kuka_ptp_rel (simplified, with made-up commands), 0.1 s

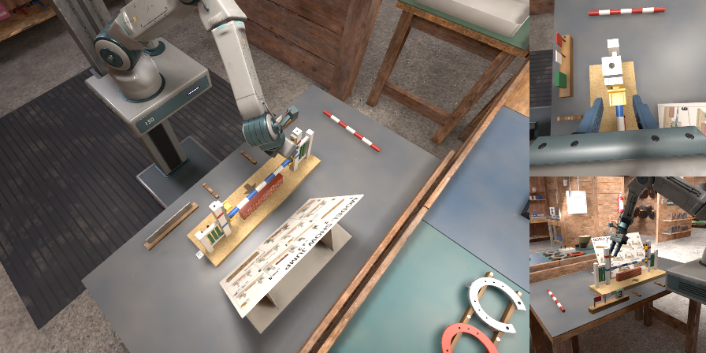R joints -31 51 -38 95 -109 -66 48, 618 161 968, -1 51 -86, 100 0 -1, 44. Torso joints 609. Base. Camera 933 -243 1686, -36 34 -87, 73 69 -3

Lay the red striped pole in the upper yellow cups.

PTP_REL {A1 0.16, A2 -0.17, A3 -0.31, A4 -0.75, A5 0.10, A6 0.24, A7 0.38}
